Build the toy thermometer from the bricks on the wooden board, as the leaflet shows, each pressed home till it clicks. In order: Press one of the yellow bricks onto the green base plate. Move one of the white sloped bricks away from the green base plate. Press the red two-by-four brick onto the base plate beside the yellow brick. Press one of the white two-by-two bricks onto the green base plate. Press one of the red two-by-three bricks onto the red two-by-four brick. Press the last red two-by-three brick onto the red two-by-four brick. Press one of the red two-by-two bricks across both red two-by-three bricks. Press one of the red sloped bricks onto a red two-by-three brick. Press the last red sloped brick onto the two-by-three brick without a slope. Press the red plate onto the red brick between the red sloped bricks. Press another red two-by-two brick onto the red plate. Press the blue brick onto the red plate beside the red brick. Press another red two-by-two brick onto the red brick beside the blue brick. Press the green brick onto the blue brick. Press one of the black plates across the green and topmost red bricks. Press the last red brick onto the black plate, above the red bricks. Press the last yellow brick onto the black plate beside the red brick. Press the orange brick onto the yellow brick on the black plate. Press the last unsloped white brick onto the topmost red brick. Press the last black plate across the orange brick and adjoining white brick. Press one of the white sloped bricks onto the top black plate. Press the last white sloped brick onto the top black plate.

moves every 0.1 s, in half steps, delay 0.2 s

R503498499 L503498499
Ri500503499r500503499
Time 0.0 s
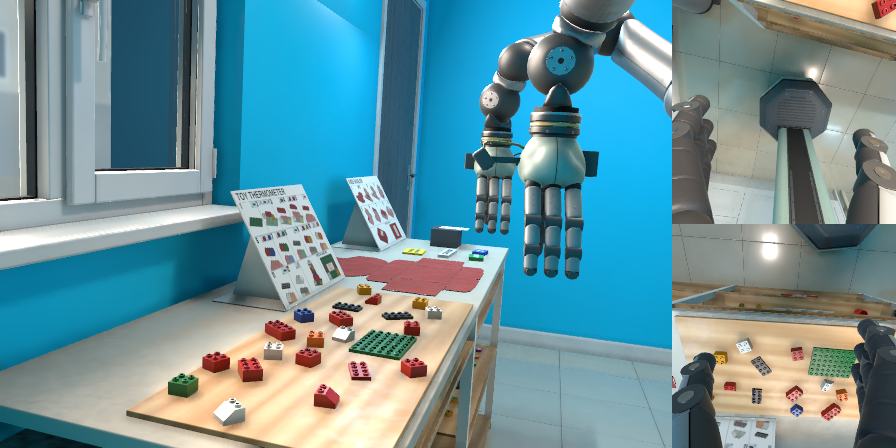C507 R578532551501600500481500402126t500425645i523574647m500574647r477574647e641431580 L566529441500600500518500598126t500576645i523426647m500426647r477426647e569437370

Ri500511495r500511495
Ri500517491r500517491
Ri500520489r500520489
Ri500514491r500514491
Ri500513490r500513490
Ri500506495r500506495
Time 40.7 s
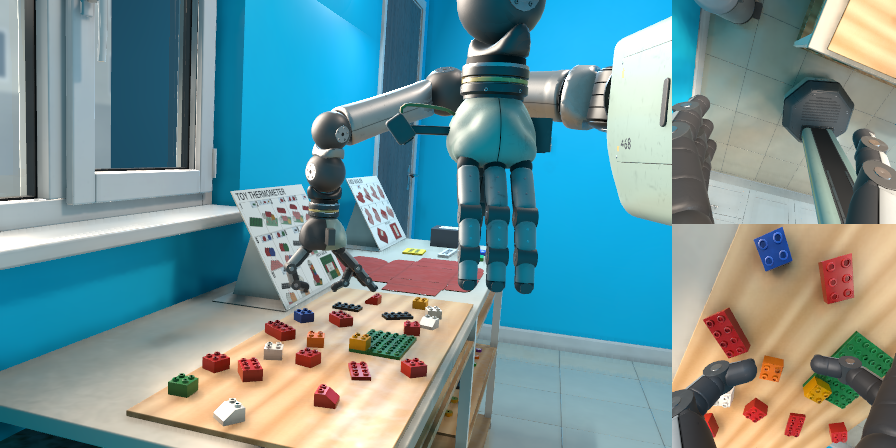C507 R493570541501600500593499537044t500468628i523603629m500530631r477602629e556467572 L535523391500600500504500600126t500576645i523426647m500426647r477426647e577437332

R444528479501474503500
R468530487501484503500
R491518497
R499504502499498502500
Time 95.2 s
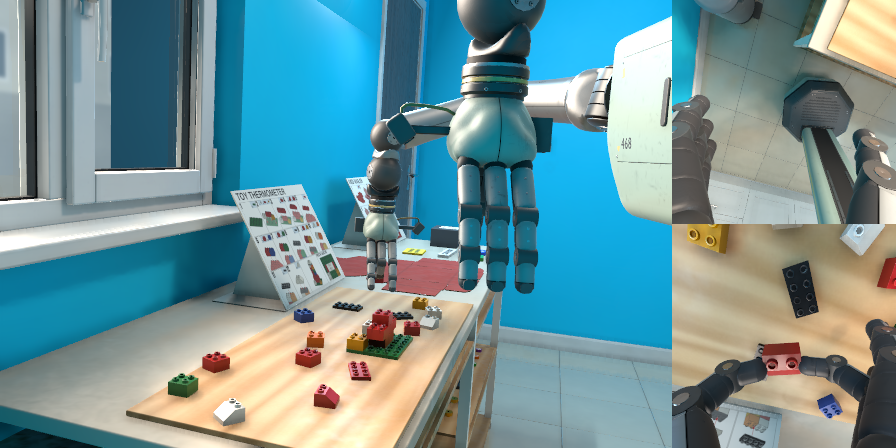C507 R526569581500600500512500401025t500477629i523580645m500520630r477587641e592469599 L535523391500600500504500600126t500576645i523426647m500426647r477426647e577437332

R496480391500442500500e451478475
R497484394500444500500e447480470
R497488394500442500500
R498492392498442499500
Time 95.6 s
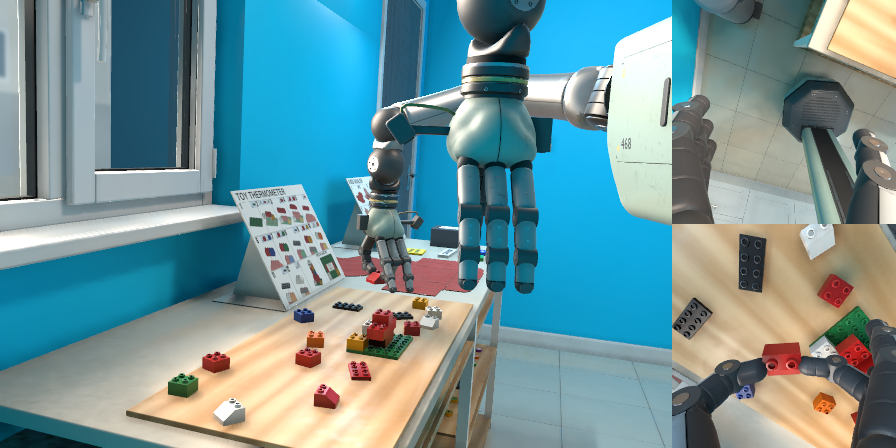C507 R525565558499600500554501416025t500477629i523580645m500520630r477587641e584465595 L535523391500600500504500600126t500576645i523426647m500426647r477426647e577437332

R497498394499444497500
R497506394500446500500
R497516400500452500500
R499526428500466500500e450502454
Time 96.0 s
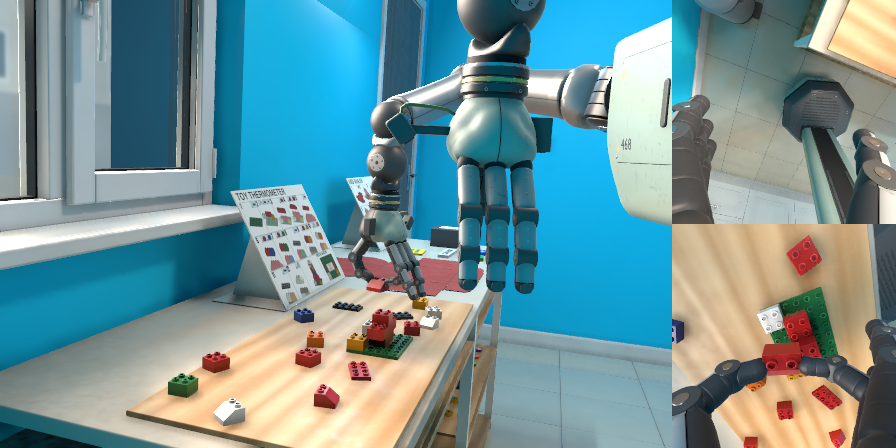C507 R523564534500600500585500447025t500477629i523579645m500520630r477587641e570462586 L535523391500600500504500600126t500576645i523426647m500426647r477426647e577438332

R499528460499478502500
R501518485
R504506499498498499500
hold
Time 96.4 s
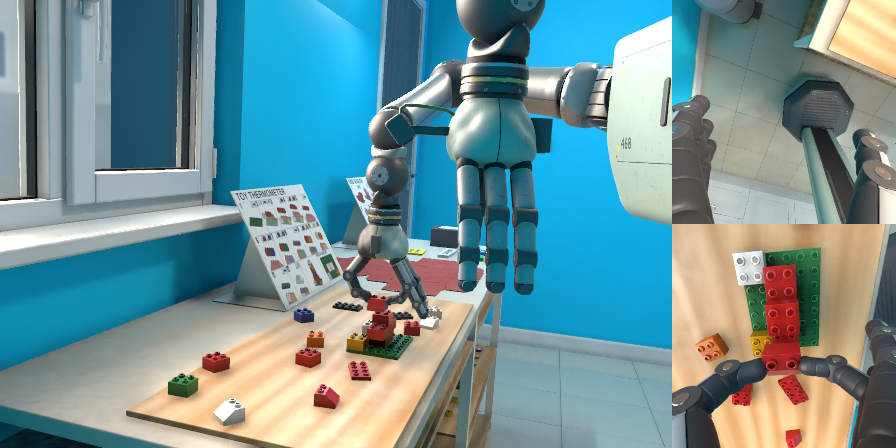C507 R523569521500600500595500468025t500477629i523579645m500520630r477587641e559463576 L535523391500600500504500600126t500576645i523426647m500426647r477426647e577437332

R502498501
hold
R503504499501500503500
R504512499
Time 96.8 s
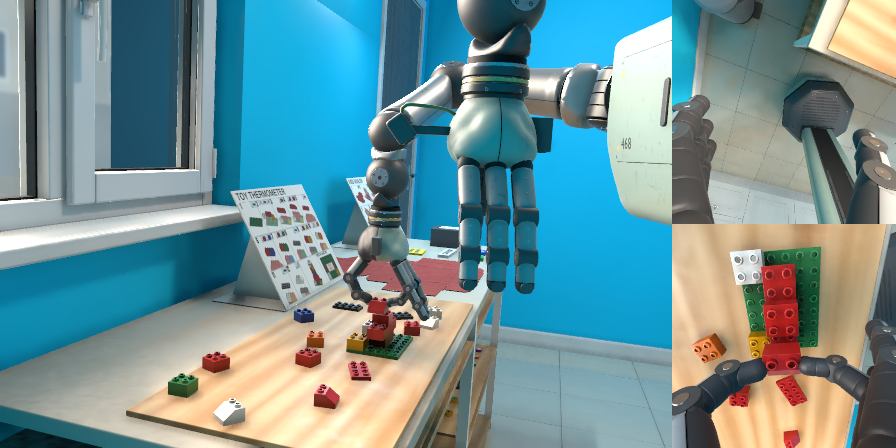C507 R523570521500600500595500468025t500477629i523579645m500520630r477587641e559463576 L535523391500600500504500600126t500576645i523426647m500426647r477426647e577437332

R504518501
R503520503
R503520503
R503520503
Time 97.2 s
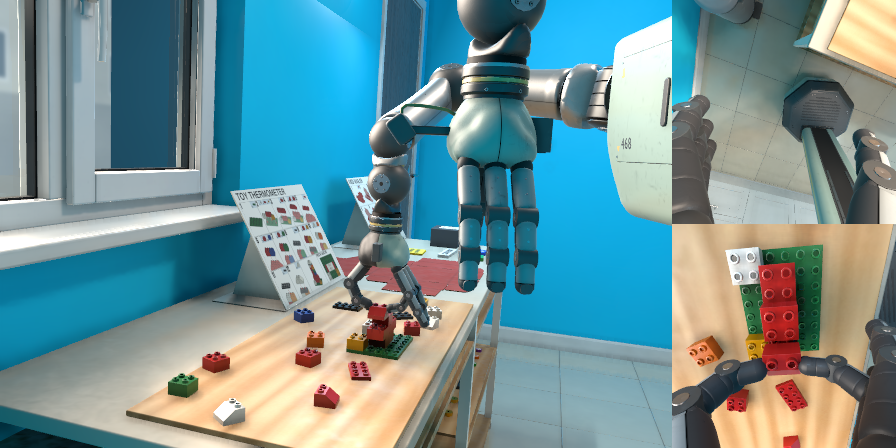C507 R523572521499600500595501468025t500477629i523579645m500520630r477587641e559465576 L535523391500600500504500600126t500576645i523426647m500426647r477426647e577437332

R503512503
R506502502
R503500503
hold
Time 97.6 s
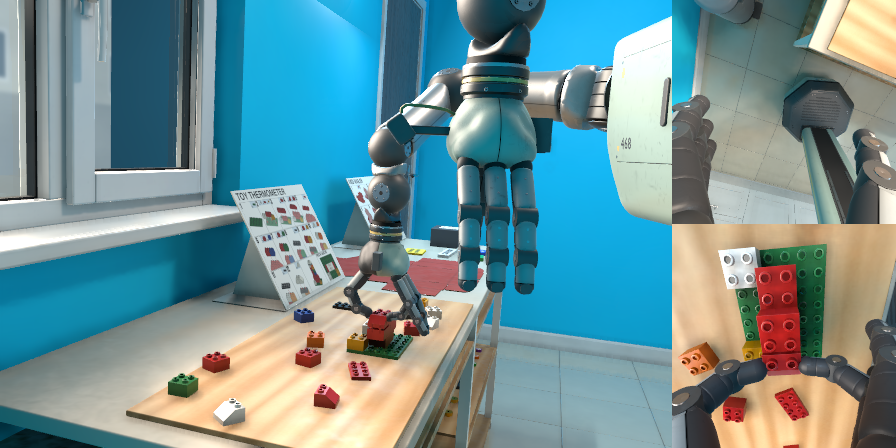C507 R524576521499600500595501468025t500477629i523579645m500520630r477587641e558467575 L535523391500600500504500600126t500576645i523426647m500426647r477426647e577437332

R497500503
R495500503
R497502501
R502504501
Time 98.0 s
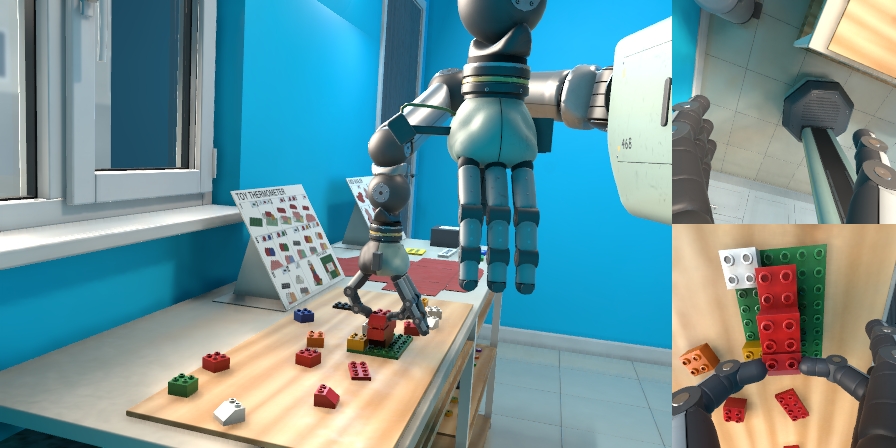C507 R523576521499600500595501468025t500477629i523579645m500520630r477587641e558467576 L535523391500600500504500600126t500576645i523426647m500426647r477426647e577437332

R504514499
R504524499
R504522499
hold
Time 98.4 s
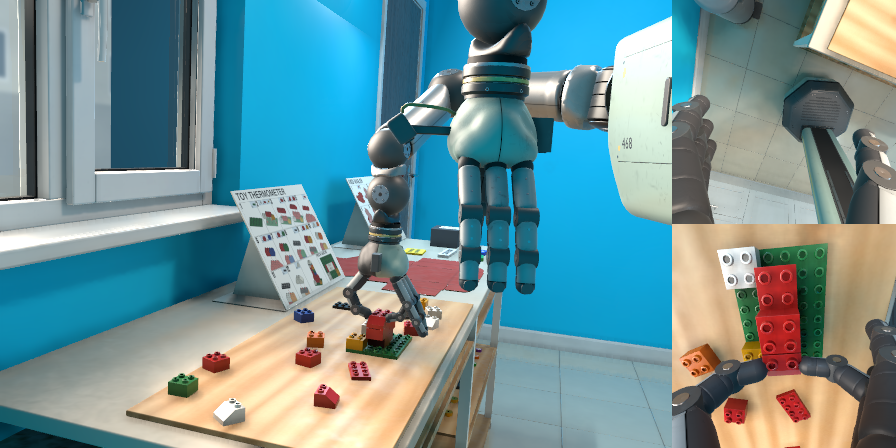C507 R523577521499600500595501468025t500477628i523579645m500520630r477587641e558468576 L535523391500600500504500600126t500576645i523426647m500426647r477426647e577437332

R504516499
hold
R504514499t500515493i500499500m500476487
R504506499t500505498i500499500m500491497
R504500499t500499500i500501500m500499500r500501500
R503498499i500501500m500500501
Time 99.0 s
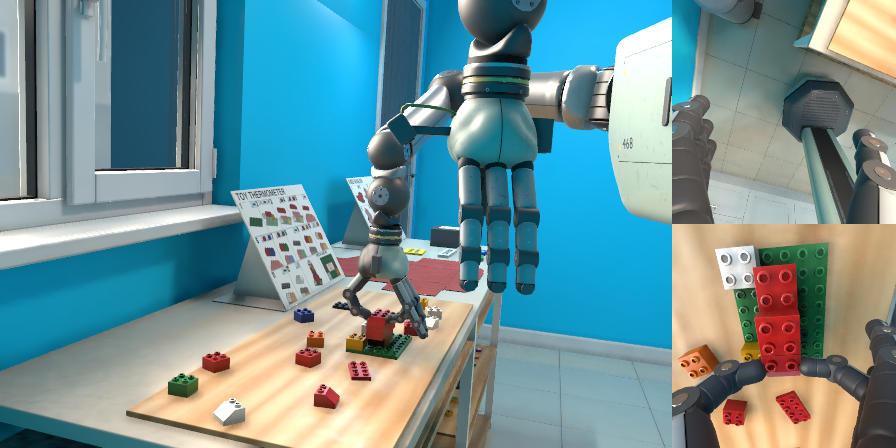C507 R523578521499600500595501468026t500476628i523579645m500520629r477587641e558468575 L535523391500600500504500600126t500576645i523426647m500426647r477426647e577437332

Rt500499500m500501500
Rt500499500
Rt500497500m500502500r500499501
R503494499t500493501i500507496m500508500r500505497
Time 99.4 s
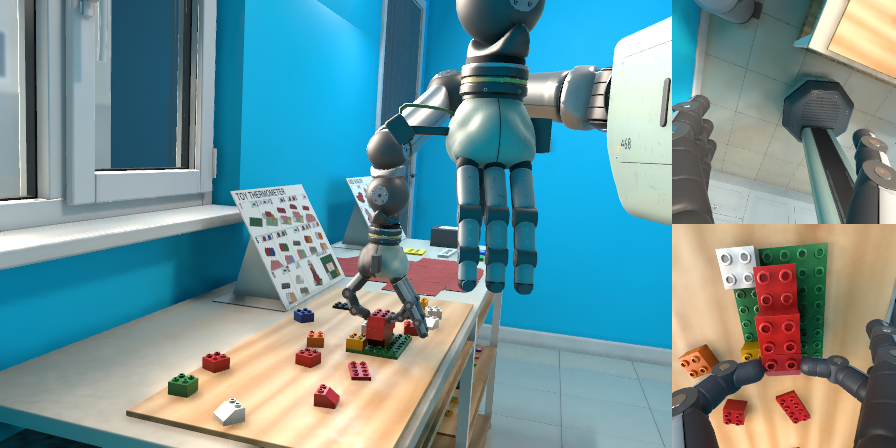C507 R523577521499600500595501468029t500475628i523580645m500521630r477587641e558468575 L535523391500600500504500600126t500576645i523426647m500426647r477426647e577438332

R503486499t500491502i500512493m500511500r500510493
R502478501t500494501i500514492m500508501r500511492
R501472498502502501500t500498500i500513491m500503500
R496464482502512501500t500501500i500510492r500507494
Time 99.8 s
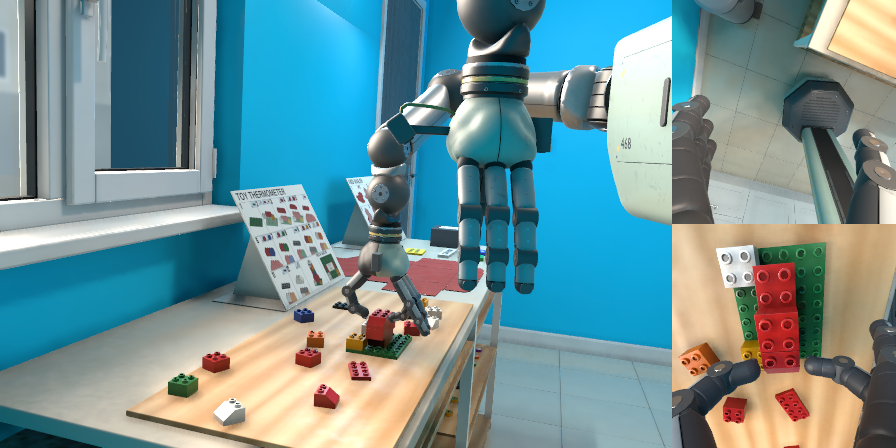C507 R523576521499600500595501468039t500469629i523585642m500527630r477591639e558467576 L535523391500600500504500600126t500576645i523426647m500426647r477426647e577437332

R489460463500522500500i500508493r500504496
R480466434498540499500i500506495r500504496e463484452
R471476410498556499500i500504497r500504496
R464486398500564500500r500502498
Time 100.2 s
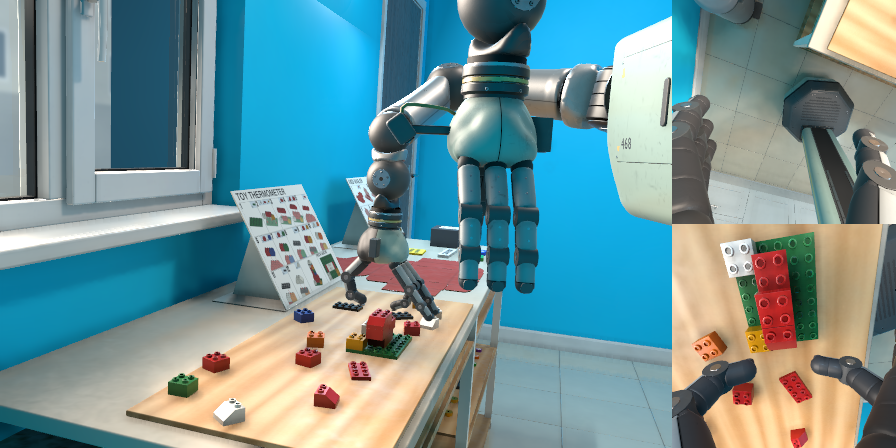C507 R523570518499600501593502462045t500467629i523597634m500530630r477599633e557464573 L535523391500600500504500600126t500576645i523426647m500426647r477426647e577437332

R466496398500564500500i500501499e447512405
R465500396499566502500e452498396
R467506401499566502500r500502498e461504401
R467512403497566501500e468524405
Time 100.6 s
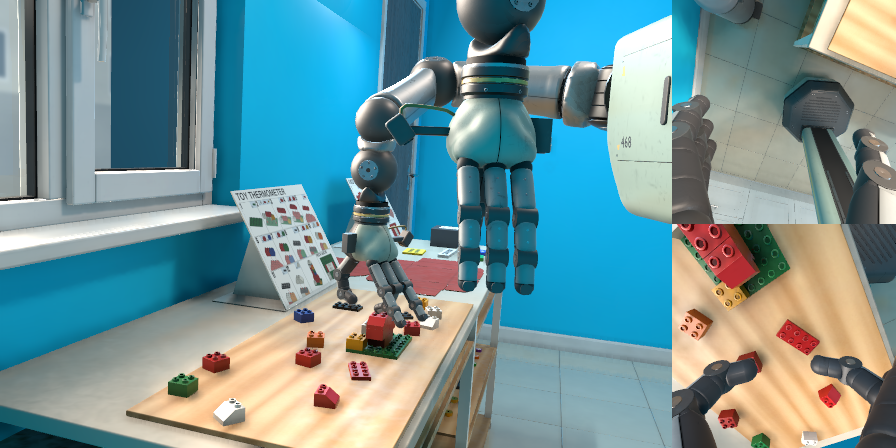C507 R515566496500600501564501423044t500468629i523602629m500530630r477597634e545464556 L535523391500600500504500600126t500576645i523426647m500426647r477426647e577437332

R467518403497566501500e474524399
R468526405497564501500e481520397
R471532415497560501500e490534404
R480536439497546501500e493540430
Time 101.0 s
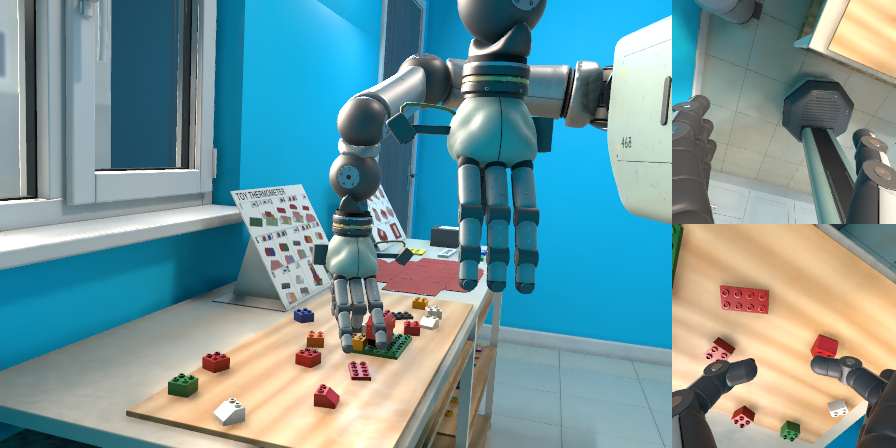C507 R507569473500600501519501402044t500468629i523603629m500530630r477596635e538467533 L535523391500600500504500600126t500576645i523426647m500426647r477426647e577437332

R490534467499530502500
R497522491499514502500
R500506500
hold
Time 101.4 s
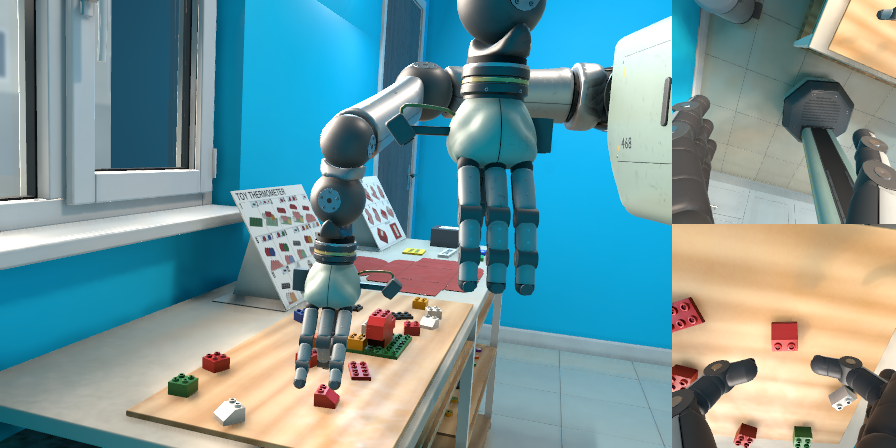C507 R502577459501600500483500401044t500468629i523603629m500530630r477595635e537474517 L535523390500600500504500600126t500576645i523426647m500426647r477426647e577437332

hold
R502498501
hold
R503510503
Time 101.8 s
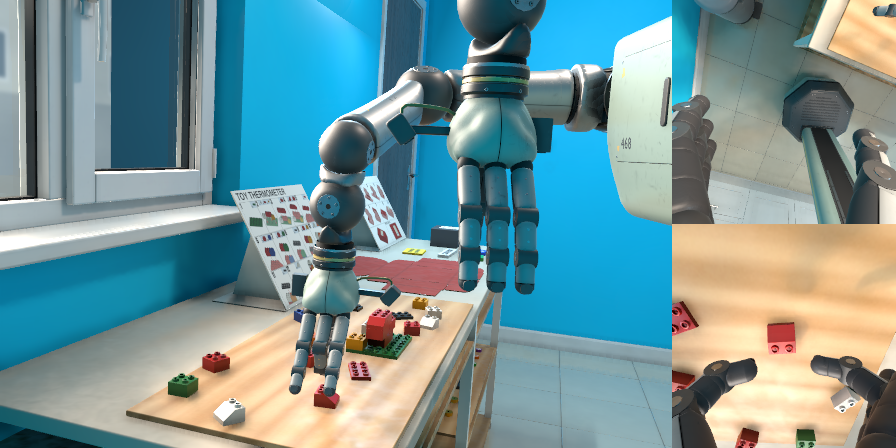C507 R502578459500600500482500402044t500468629i523603629m500530630r477595635e537475517 L535523391500600500504500600126t500576645i523426647m500426647r477426647e577437332

R504530508500502500500
R503540509t500505500m500497501r500507494
R503538505t500507500m500495501
R502530501t500506500
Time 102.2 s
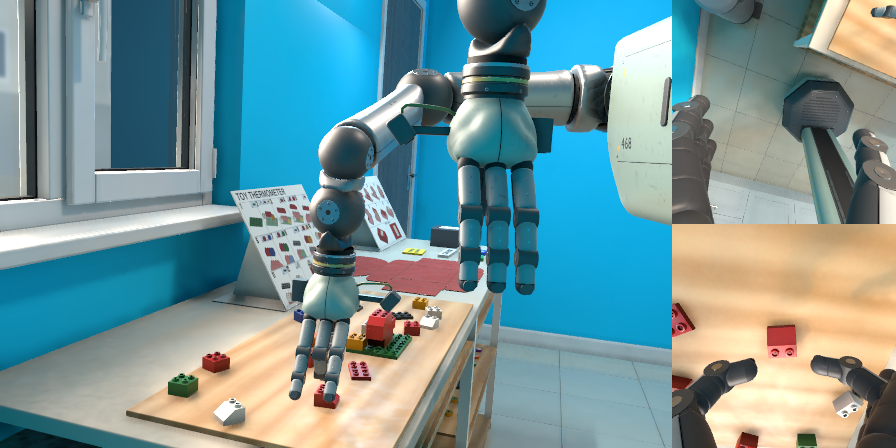C507 R502581459500600500481500402044t500468629i523603629m500530630r477595635e537477517 L535523391500600500504500600126t500576645i523426647m500426647r477426647e577437332

R502518501t500504500m500495500
R504510501t500503500m500495500
Rm500495500
Rt500502500m500495500
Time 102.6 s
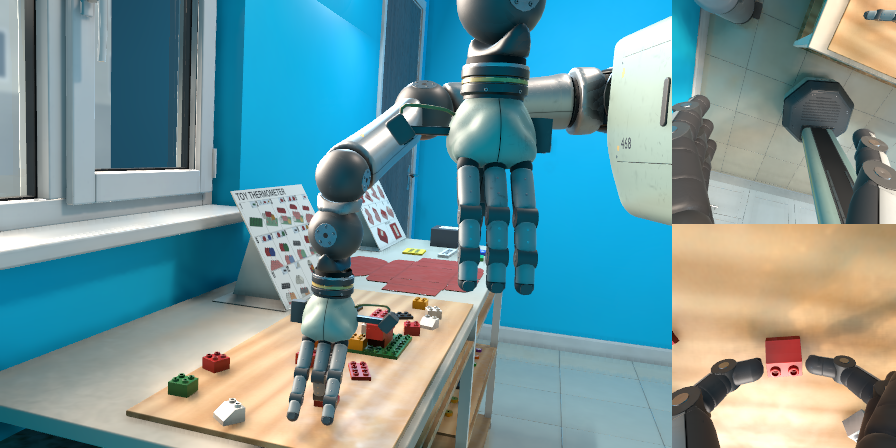C507 R502588459500600500481500402034t500474629i523603629m500525631r477600632e537481515 L535523391500600500504500600126t500576645i523426647m500426647r477426647e577437332

R501498503t500503500m500499500
Rt500506496i500497502m500488494r500501499
Rt500513492i500494505m500477486r500498501
Rt500518488i500494505m500470478r500495504
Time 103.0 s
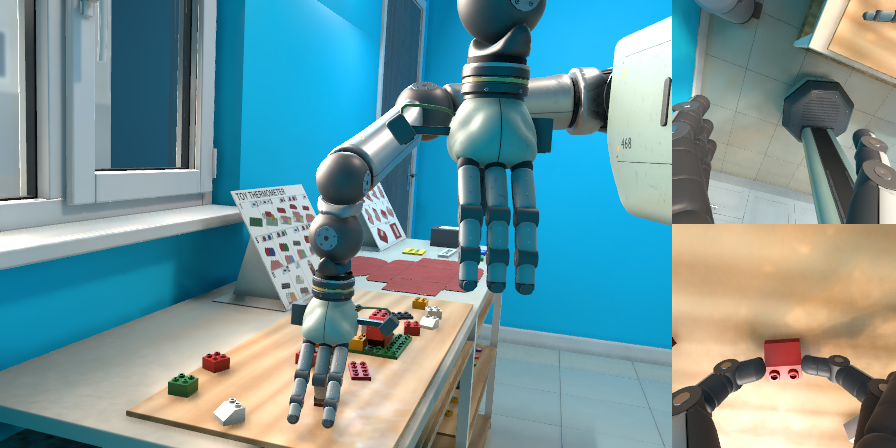C507 R502588459500600500481500402028t500476630i523603629m500522631r477600631e537482515 L535523391500600500504500600126t500576645i523426647m500426647r477426647e577437332

Ri500494505m500472481r500494505
R502496501t500519489i500494505m500470480r500495504
R502490501i500493505r500497502
R504482501i500493504r500497502
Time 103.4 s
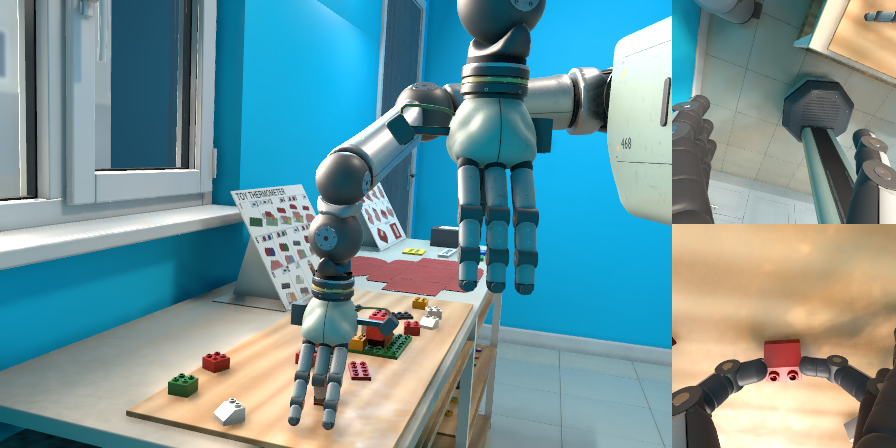C507 R502588459500600500481500402025t500477628i523596635m500520630r477593637e537482515 L535523391500600500504500600126t500576645i523426647m500426647r477426647e577437332

R503476503t500519489i500493504
R505466510500496500500i500493504r500497502
R508456520500490500500i500493504
R516452541500480500500i500493504e500456544
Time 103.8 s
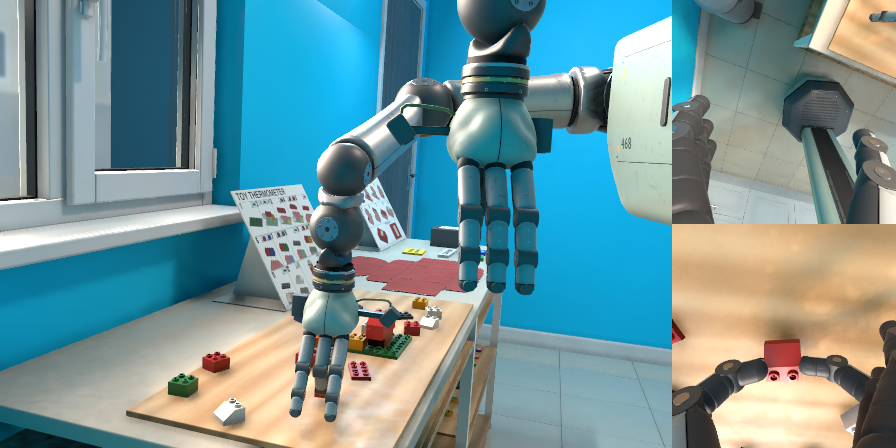C507 R502584460500600500481500402025t500477629i523588640m500520630r477590639e537480516 L535523391500600500504500600126t500576645i523426647m500426647r477426647e577437332

R525452565500468500500i500493503
R532456582500458500500
R533462591501452498500
R534468595501448498500
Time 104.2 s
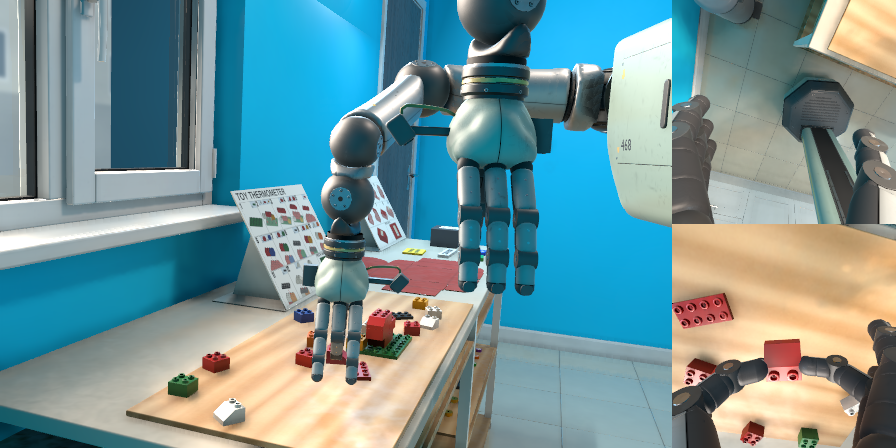C507 R506574470499600500500500400025t500477629i523580644m500520630r477587641e537471527 L535523391500600500504500600126t500576645i523426647m500426647r477426647e577438332

R534472594501448498500
R533476591501450498500
R533480593501450498500e538470578
R534484595500448500500e544470578
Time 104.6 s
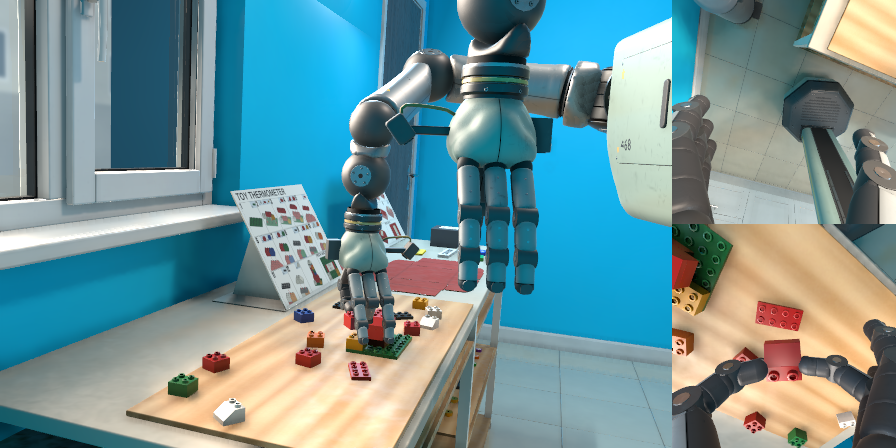C507 R513567491499600500539500408025t500477629i523578645m500520630r477587641e542463548 L535523391500600500504500600126t500576645i523426647m500426647r477426647e577438332

R536486596500448500500e548476573
R536490596503448499500
R535494598503448499500
R534502594500450500500e560510573
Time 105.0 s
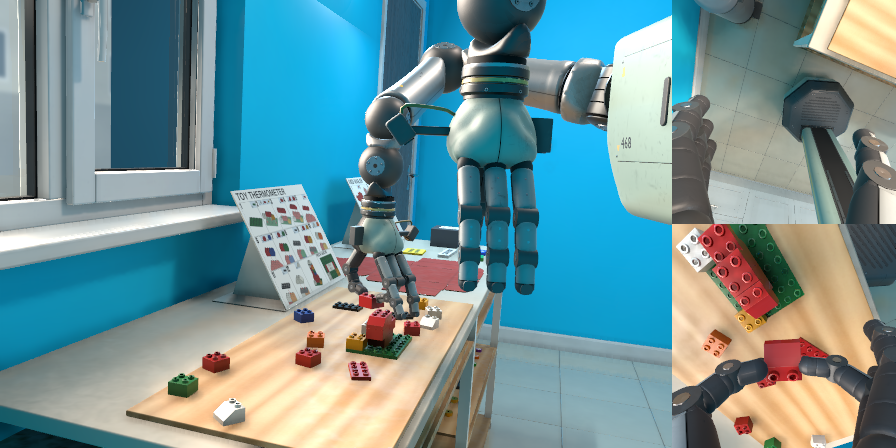C507 R519565509499600499568500427025t500477629i523578645m500520630r477587641e552456565 L535523391500600500504500600126t500576645i523426647m500426647r477426647e577437332

R533512591500454500500e562524569
R528522575500462500500e550530552
R518528546501474498500e525534527
R508522521502486501500e510528514
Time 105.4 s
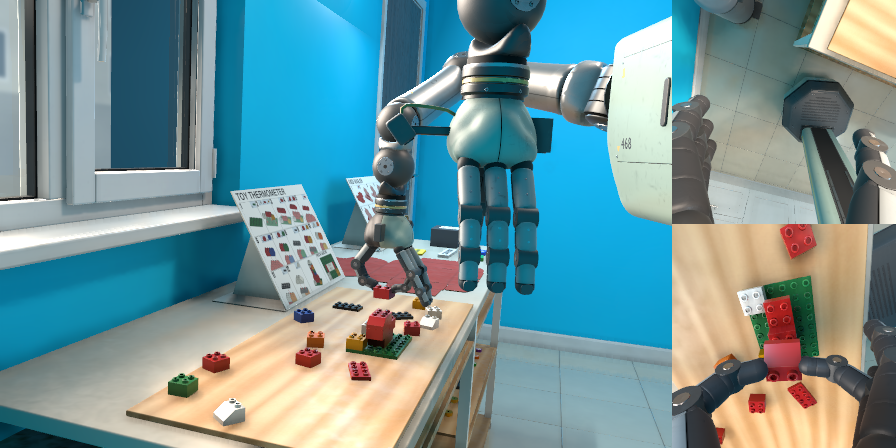C507 R527566532500600499592500460025t500477629i523578645m500520630r477587641e566458582 L535523391500600500504500600126t500576645i523426647m500426647r477426647e577438332

R503510505502496501500
hold
R503498499
hold
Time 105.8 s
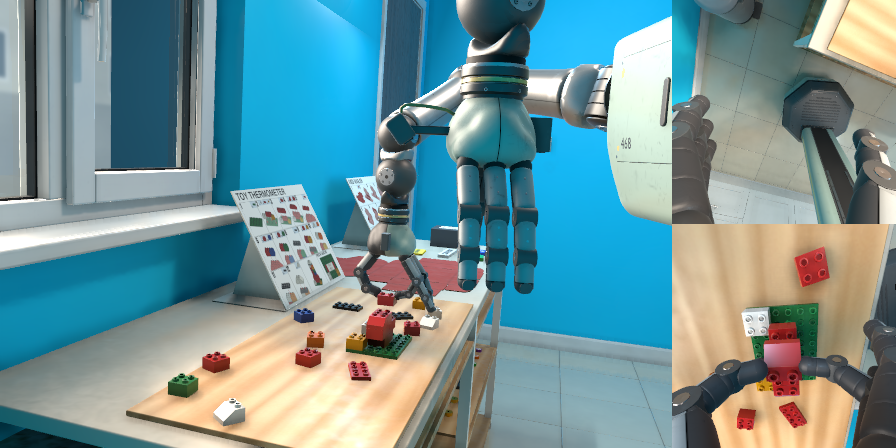C507 R528570536500600500595500469025t500477629i523578645m500520630r477587641e570463586 L535523391500600500504500600126t500576645i523426647m500426647r477426647e577437332

R501502503499500502500
R501508503
R502514501501500503500
R500518500
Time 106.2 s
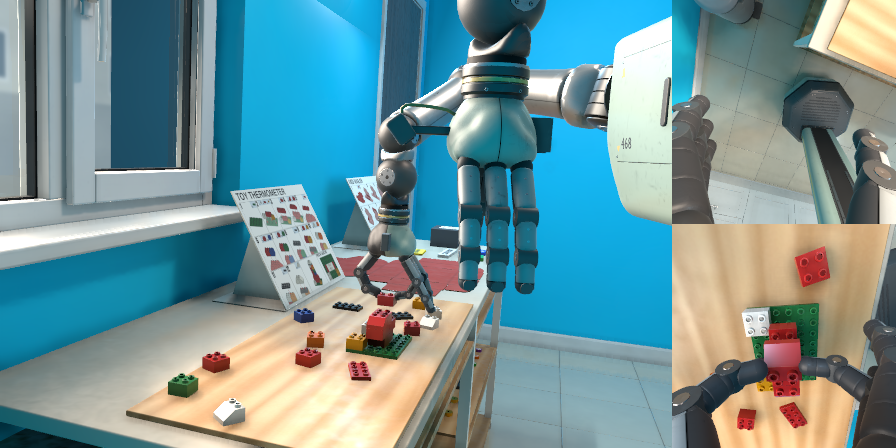C507 R528570536499600500595501469025t500477629i523578645m500520630r477587641e570463586 L535523391500600500504500600126t500576645i523426647m500426647r477426647e577437332

R501522498499500502500
R501520498
R501514498
R499506497
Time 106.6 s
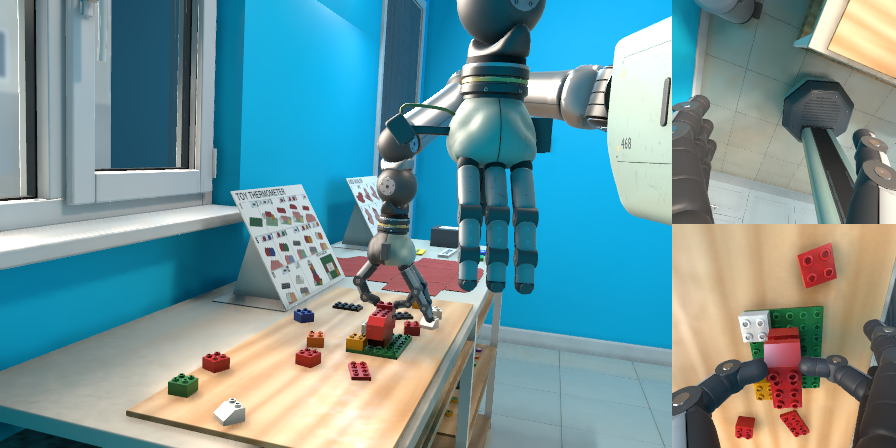C507 R528575536498600500595502469025t500477629i523578645m500520630r477587641e570465586 L535523391500600500504500600126t500576645i523426647m500426647r477426647e577437332

R499502497
R501502498
R505502497
R508502496
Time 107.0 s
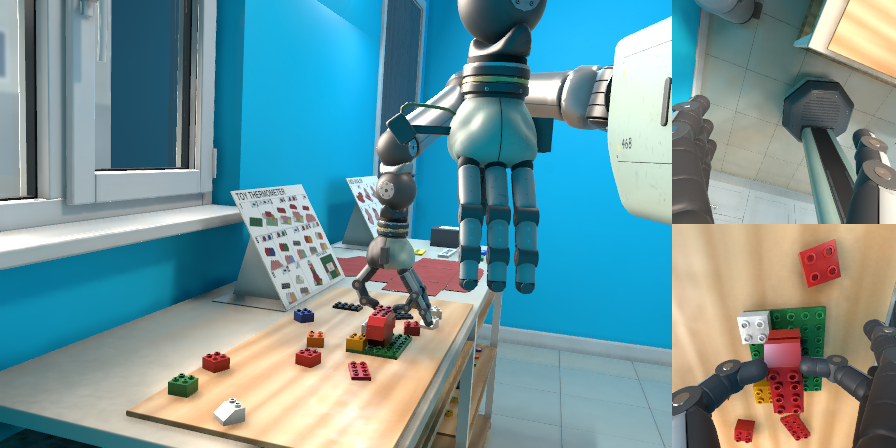C507 R528576536498600500595502469025t500477629i523578645m500520630r477587641e569466586 L535523391500600500504500600126t500576645i523426647m500426647r477426647e577437332

hold
R504504499500498500500
R502508501
R501520503
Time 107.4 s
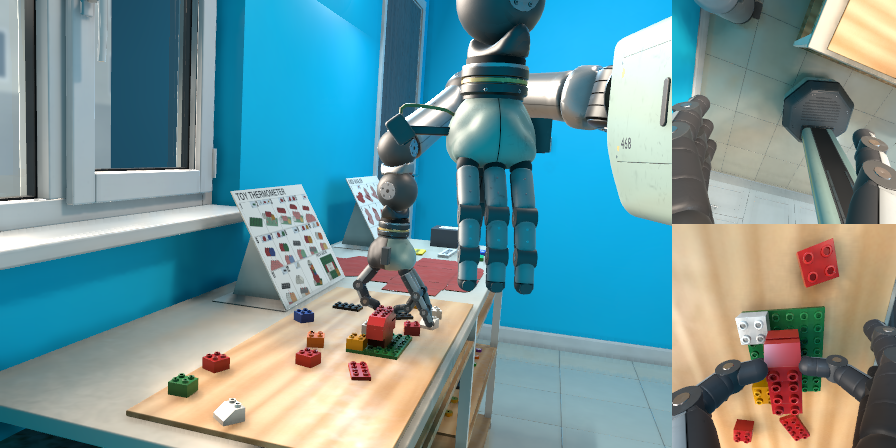C507 R528576536498600500595502469025t500477629i523578645m500520630r477587641e569466586 L535523391500600500504500600126t500576645i523426647m500426647r477426647e577437332

R501524503
hold
hold
R501508503t500514493m500475487
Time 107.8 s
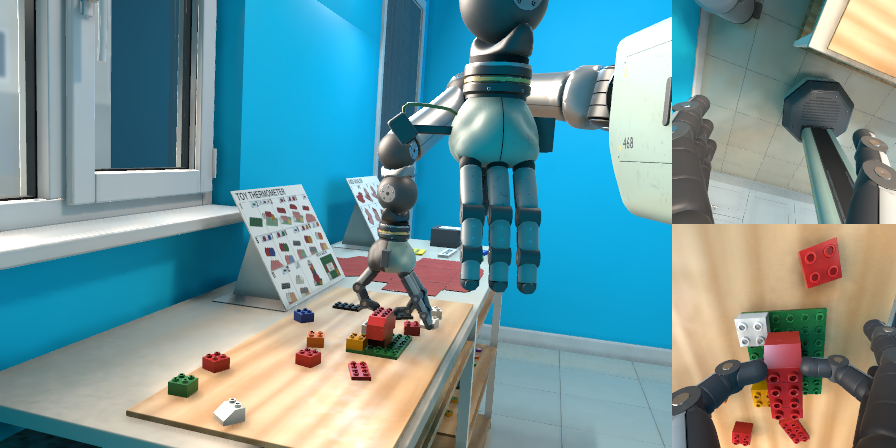C507 R528578536497600500595502469026t500477628i523578645m500521629r477587641e569467586 L535523391500600500504500600126t500576645i523426647m500426647r477426647e577437332

R501500503t500505498m500490497
R501498503t500499500m500499500
Rm500501500
Rt500499500
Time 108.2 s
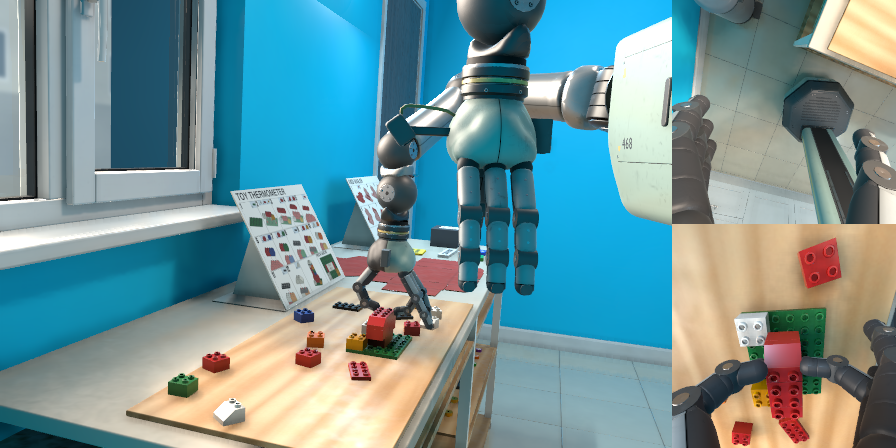C507 R528577536498600500595502469026t500477628i523578645m500521630r477587641e569467586 L535523391500600500504500600126t500576645i523426647m500426647r477426647e577438332

R502498501t500499500
R502494501t500496500i500503499m500502500r500502499
R502486501t500492501i500510495m500507500r500506496
R503478499t500491501i500514493m500509500r500510492
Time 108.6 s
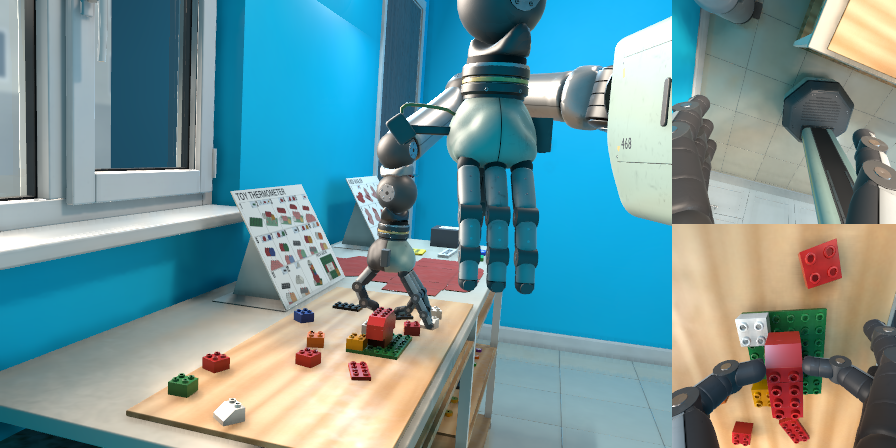C507 R528577536498600500595502469029t500475628i523578645m500522630r477587641e569467586 L535523391500600500504500600126t500576645i523426647m500426647r477426647e577437332

R501472496t500495501i500514492m500507501r500509493
R499468485500496500500i500513492m500503500r500507494
R492466468500492500500i500511492e478476478
R484472440501486498500i500508493r500505496
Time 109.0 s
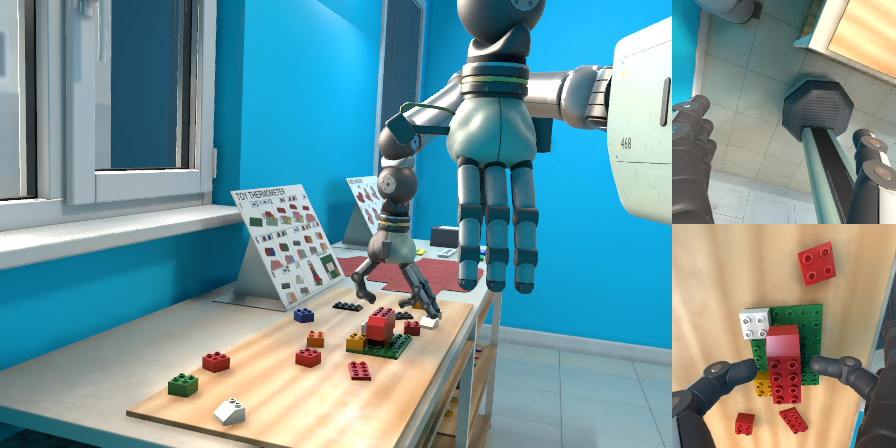C507 R528572535498600500595502470044t500468629i523592637m500530630r477594637e570465586 L535523391500600500504500600126t500576645i523426647m500426647r477426647e577437332

R478484419501482498500
R477494410501480498500i500503498r500504497
R476502408500478500500i500504496r500504497
R476510406500478500500i500504496r500504496
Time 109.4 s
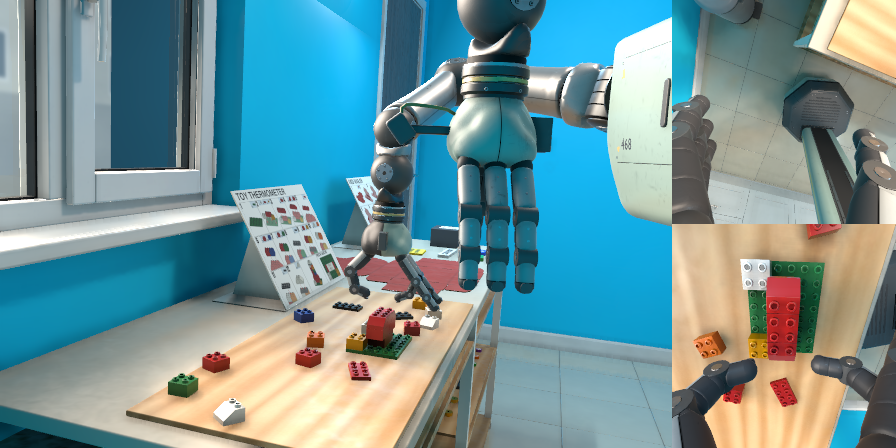C507 R524568521499600500598501481044t500468629i523599633m500530630r477597634e562461578 L535523391500600500504500600126t500576645i523426647m500426647r477426647e577438332

R476516408500478500500i500502498r500504496e443506416
R476522414500478500500
R480530426500480500500r500502498
R488532448500486500500
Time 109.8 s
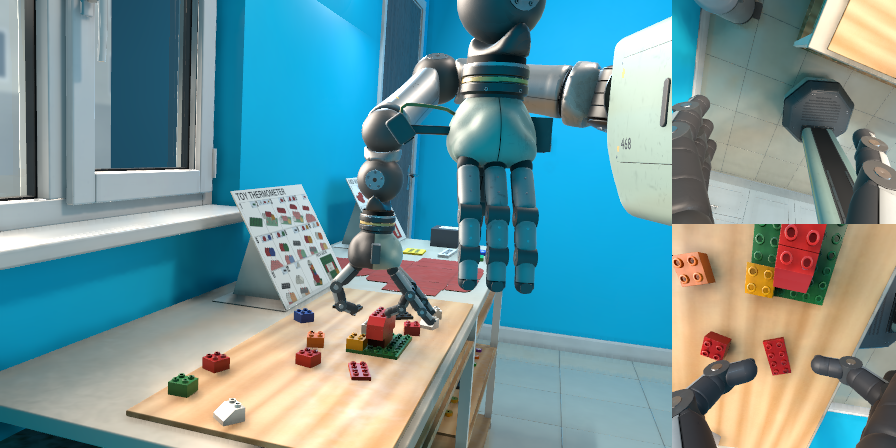C507 R519570503500600500600500495044t500468629i523602629m500530630r477598633e549462561 L535523391500600500504500600126t500576645i523426647m500426647r477426647e577437332

R493530470499490502500
R497516491499494502500r500505495
R502504501
Rr500506495
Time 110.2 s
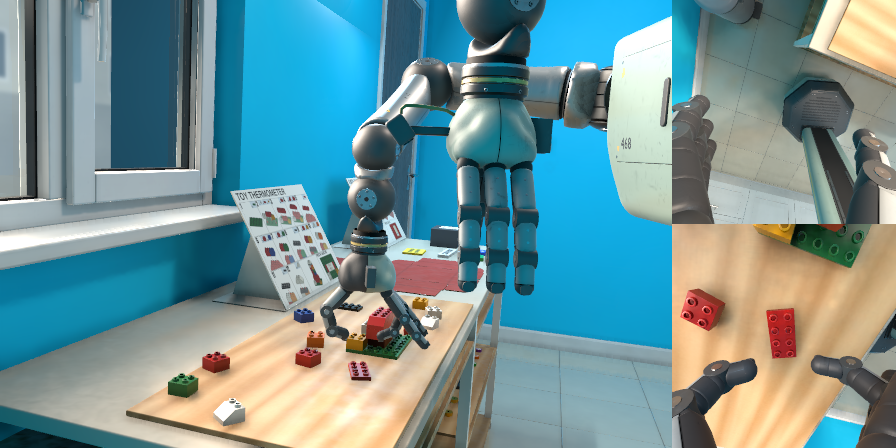C507 R515577490500600500600500507044t500468629i523603629m500530630r477597634e542467549 L535523391500600500504500600126t500576645i523426647m500426647r477426647e577437332

hold
R501502503r500503498
R498524506r500503498
R496546507
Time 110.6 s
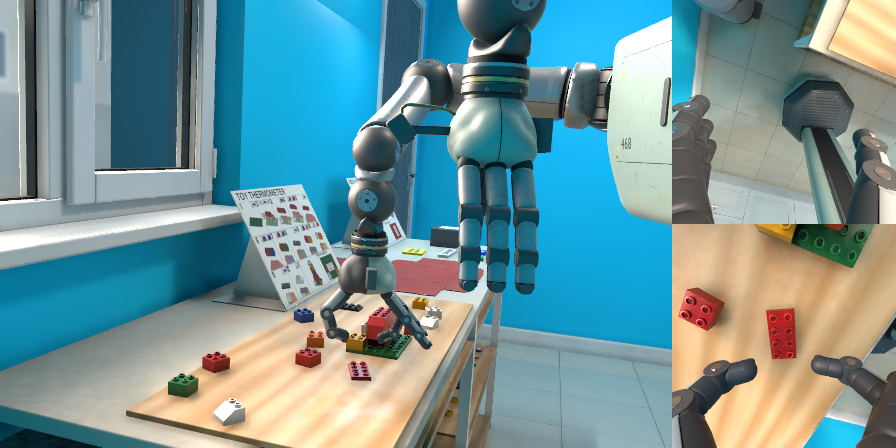C507 R515578490500600500600500508044t500468629i523603629m500530630r477600631e542467548 L535523391500600500504500600126t500576645i523426647m500426647r477426647e577437332

R498550506
R501542504
R501530503
R504522501
